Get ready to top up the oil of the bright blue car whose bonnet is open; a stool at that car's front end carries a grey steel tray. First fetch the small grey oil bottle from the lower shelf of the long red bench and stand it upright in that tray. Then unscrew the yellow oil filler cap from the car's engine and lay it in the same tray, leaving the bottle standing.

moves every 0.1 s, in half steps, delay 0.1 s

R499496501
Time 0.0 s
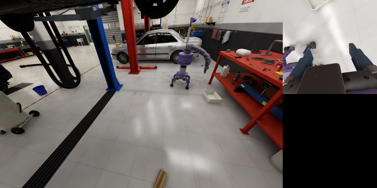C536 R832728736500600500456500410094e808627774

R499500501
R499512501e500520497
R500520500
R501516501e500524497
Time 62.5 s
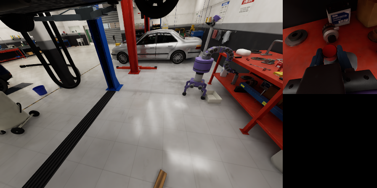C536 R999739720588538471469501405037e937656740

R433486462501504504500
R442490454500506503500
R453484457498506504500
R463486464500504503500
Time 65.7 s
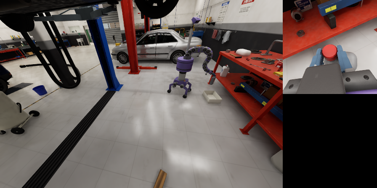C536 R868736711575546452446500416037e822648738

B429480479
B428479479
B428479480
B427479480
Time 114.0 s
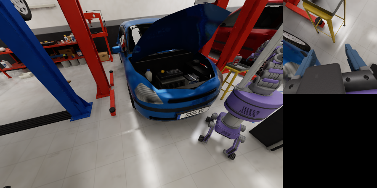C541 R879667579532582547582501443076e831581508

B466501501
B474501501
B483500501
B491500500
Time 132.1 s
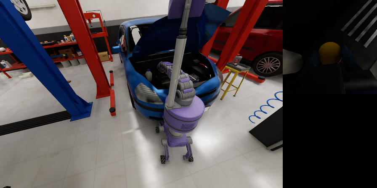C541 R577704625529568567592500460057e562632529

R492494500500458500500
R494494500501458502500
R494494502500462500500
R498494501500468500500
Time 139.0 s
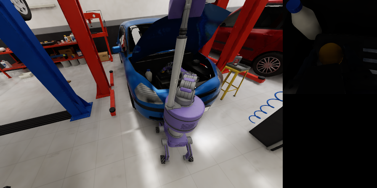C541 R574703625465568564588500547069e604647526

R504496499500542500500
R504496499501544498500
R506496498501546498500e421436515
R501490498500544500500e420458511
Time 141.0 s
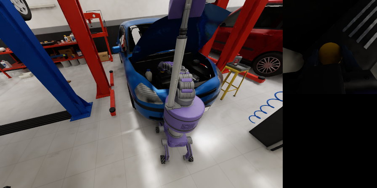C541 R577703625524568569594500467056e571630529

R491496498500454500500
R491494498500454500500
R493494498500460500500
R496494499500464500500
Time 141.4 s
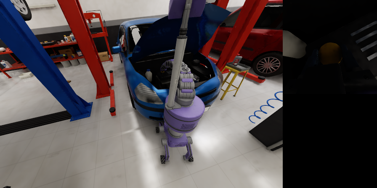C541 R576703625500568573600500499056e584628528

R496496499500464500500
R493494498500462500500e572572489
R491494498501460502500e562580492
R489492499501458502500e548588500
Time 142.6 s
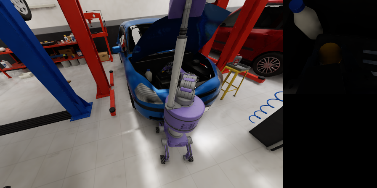C541 R574702625460568561584500554056e605654527

R499466496e510440505
R498448494500500500500e506426507
R498440492500504500500
R501438483500510500500
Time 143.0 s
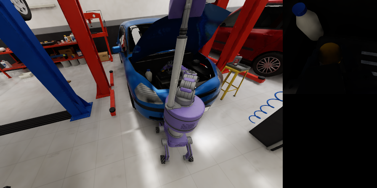C541 R574696625460568562584500554056e606643527

R506446471500516500500
R507448467500522500500e474394476
R508448464500526500500e458396471
R509444460499528498500e447402464
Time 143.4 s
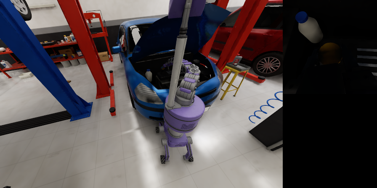C541 R574684620468567567590501543056e602617520

R509444453498530499500e442416461
R507448454498530499500
R506444457500530500500
R506450458500528500500
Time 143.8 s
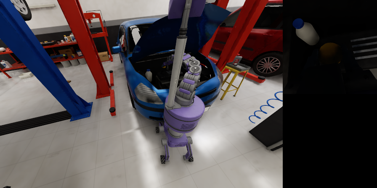C541 R577674611482568571597500524056e593604513

R506456465499524498500
R502462470500518500500e442454482
R500472479500512500500
R497486489500506500500
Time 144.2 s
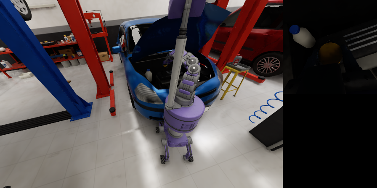C541 R579665604496568573600500505056e578592504

R496496493
hold
hold
B497499499
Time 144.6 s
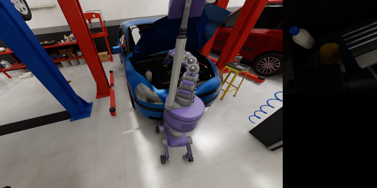C541 R578664603497568573600500504056e577591504

B487495497
B472489495
B459483494
B452480493
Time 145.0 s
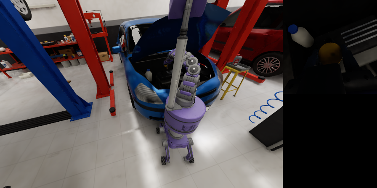C541 R582664595498568573600500503056e583591494

B452480493
B459484493
B471489495
B486495498
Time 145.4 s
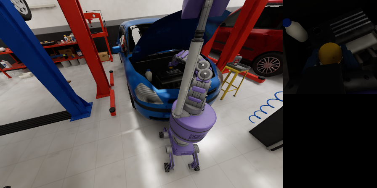C541 R597664576499568573600500501056e593592477

B497495496
B502487490
B503474482
B503460474
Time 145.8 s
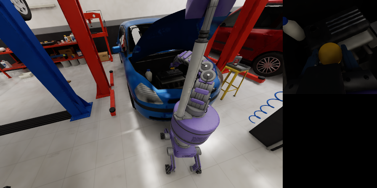C541 R601664575501568573600500499056e596591476

B502450466
B502443461
B503439457
B503436455
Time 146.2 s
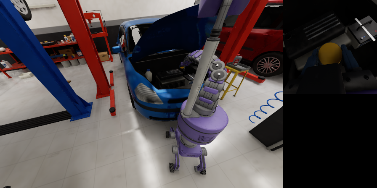C541 R648664573509568573599500488056e639592476

B502436454
B502438455
B502442458
B502447462
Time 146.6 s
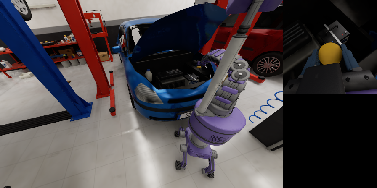C541 R703664565518568571597500475056e678591470

B502455468
B502465475
B501477483
B501489492
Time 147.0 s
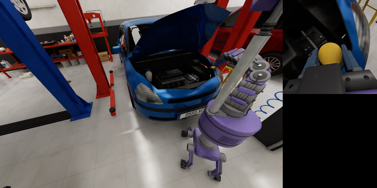C541 R739664555524568569594501466056e701591464

B503496496
B510495494
B519489488
B527481482
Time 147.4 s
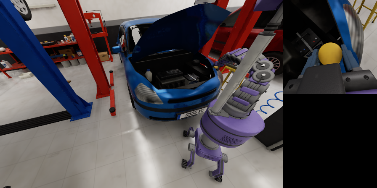C541 R742664555526568569593500465056e703591465

B535475476
B542471472
B547469468
B552467465
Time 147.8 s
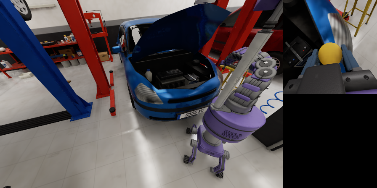C541 R775664560531568566590500457056e734592474

R501496496 B554465463
B556463461
B557463461
B556464462
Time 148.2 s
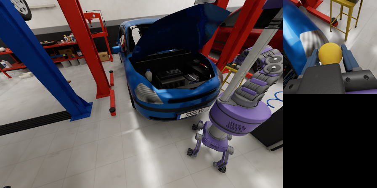C541 R821664563539568562585500447056e770592483

B553465464
B549468466
B544471470
B539475474
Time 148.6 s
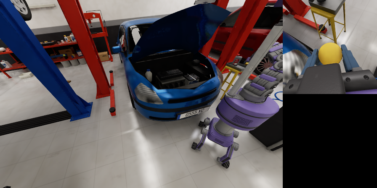C541 R858664562544568558579500439056e795591486

B531480479
B523485484
B514491490
B506496496
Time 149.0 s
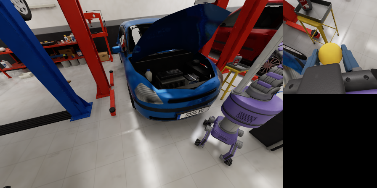C541 R885664559548568555575500434056e816591488

B505500499
B511500500
B520500500
B529499501
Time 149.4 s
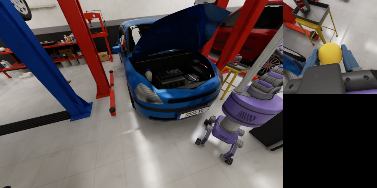C541 R888664560549568555575500434056e820591489

B537499501
B545499500
B551499500
B556499500
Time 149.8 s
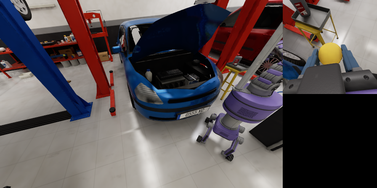C541 R901664573549568555575500434056e834591505

B561499500
B566499500
B569499501
B570499501
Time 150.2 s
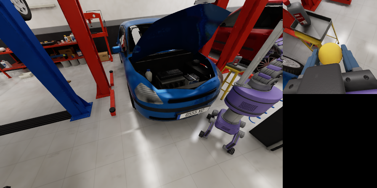C541 R917664591549568555575500434056e848591520

B570499500
B570499500
B569499500
B567499500
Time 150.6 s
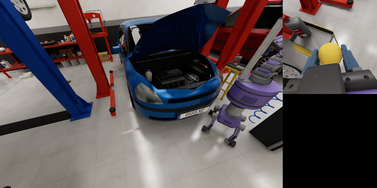C541 R937664613548568555575500434056e868591542

B562499500
B558499500
B553499500
B547499501
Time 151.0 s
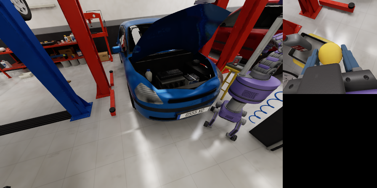C541 R956664634548568555575500434056e887591563

B540499501
B532500500
B524500500
B515500500
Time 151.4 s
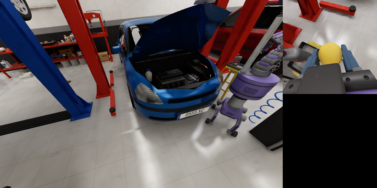C541 R968664647548568555575500434056e899591576

B507500500
hold
hold
hold
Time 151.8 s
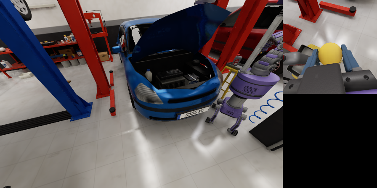C541 R970664650548568555575500434056e902591579

R489516499500502500500
R477536501498504501500
R468552505499506502500
R462558507499508502500
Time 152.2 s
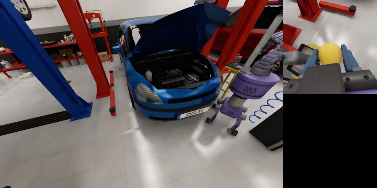C541 R967670651549569554574500432056e900595582

R466550504498508501500
R471544500498506501500
R473536502498506501500e489522518
R475536499e483538505
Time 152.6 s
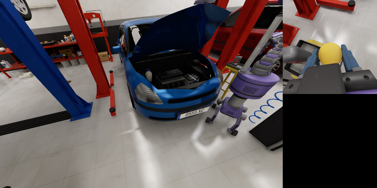C541 R961681653551570551570501429056e897598589

R475540499499506502500
R473548502499506502500
R473546506499506502500
R470554505499508502500e501554496
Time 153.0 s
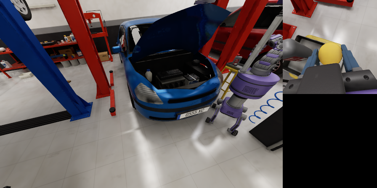C541 R956689653552571547568499426056e893606588

R462568505499510504500e498556509
R457580509499510504500e499562517
R455586511499508502500e501570518
R461586510499508502500e510574518
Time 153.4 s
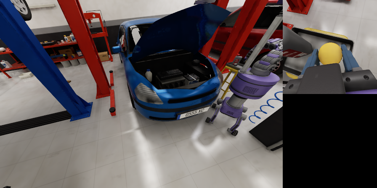C541 R947707656553573542562500422056e893622590

R476584505e517572516
R491574505500502500500e523568514
R501562502e521560508
R502548501500500500500e519548509
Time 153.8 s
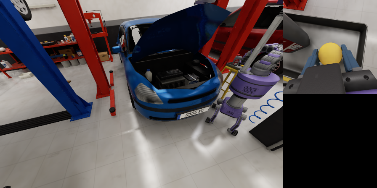C541 R943723657554574540559500419056e895633592

R504532501e513532509
R502518499
R501504498
R499498498
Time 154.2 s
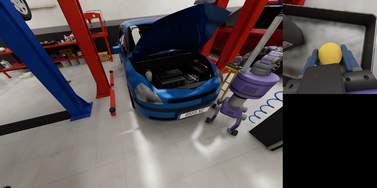C541 R944732658555574539559500419056e898641593

hold
hold
R499498498
R499502498
R499504498e498504509
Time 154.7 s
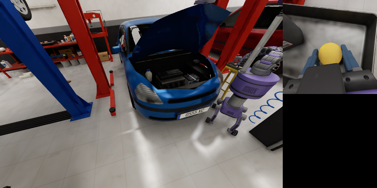C541 R944732658554574540559500419056e898642593

R499506498e500504513
R499506498e500504513
R499506498e502508508
R499496498e504502501
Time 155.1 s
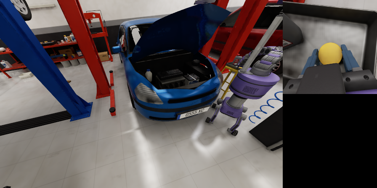C541 R944733658555573540559500419056e898642595

R501496498e505498503
hold
hold
hold
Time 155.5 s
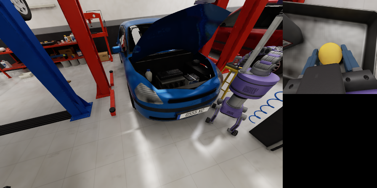C541 R944733658554574540559500419056e898641595

hold
R499498498500500500514
hold
hold
R502496499
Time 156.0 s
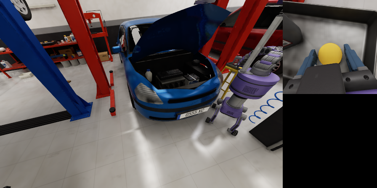C541 R944734658554574539559500419070e898642595

R501494498
R499480496
R497462497
R494444495
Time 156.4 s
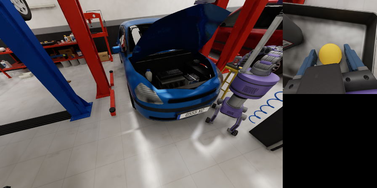C541 R944731658554574540559500419070e897640595

R491434490499500502500
R482422482495500506500
R469416474492502509500e446400522
R460418470491502511500e448396520
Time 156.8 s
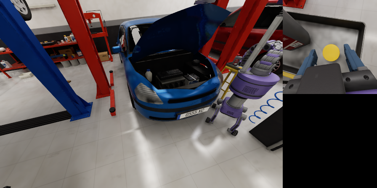C541 R941717655552576538560500420070e890625598

R459424466491502513500
R453430468490500516500
R455436468489500514500
R457446469489500514500e502428487
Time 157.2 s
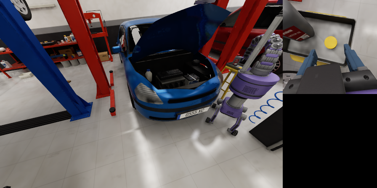C541 R931699648545583533559500419070e881598599

R465458473491500511500
R476470484494500508500
R487486491
hold
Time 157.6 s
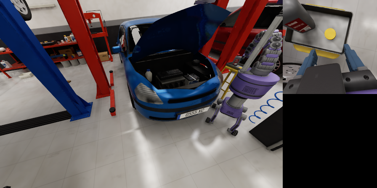C541 R926693645540587530559500419070e881590596

hold
hold
hold
hold
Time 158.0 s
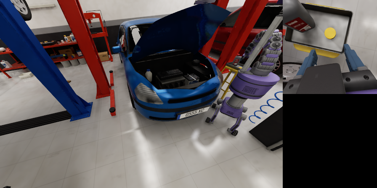C541 R926693645539587529559500419070e881589596

hold
hold
hold
hold
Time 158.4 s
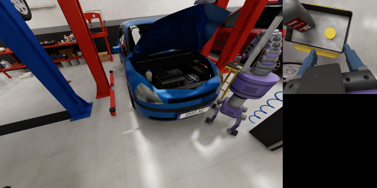C541 R926693645539587529559500419070e881589596

done
